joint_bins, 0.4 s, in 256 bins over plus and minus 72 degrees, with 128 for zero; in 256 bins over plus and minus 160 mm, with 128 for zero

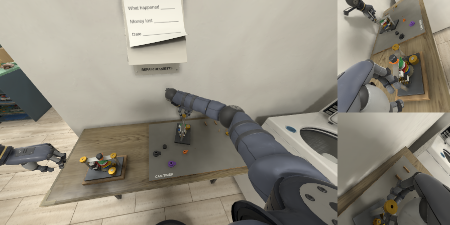R joints 73 31 -77 65 43 -105 117, 639 -334 987, 0 0 -100, 3 -100 0, 22, tips 16 28 124, 24 65 126, 6 65 125, -10 43 56, -22 42 51. L joints 76 74 -82 94 123 -65 -68, 483 329 1044, 1 -7 -100, -20 98 -7, 18, tips 15 -30 124, 24 -63 126, 6 -63 125, -10 -40 66, -21 -39 60. Torso joints 788. Base. Camera 130 -30 1508, 71 -27 -65, -35 -94 0

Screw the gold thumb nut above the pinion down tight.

126 142 125 151 123 147 102 82 128 121 128 128 133 128 128 134 129 128 128 128 128 128 128 128 128 128 128 128 128 128 49 128 128 128 128 128 128 128 128 128 128 128 128 128 128 128 128 128 128 128
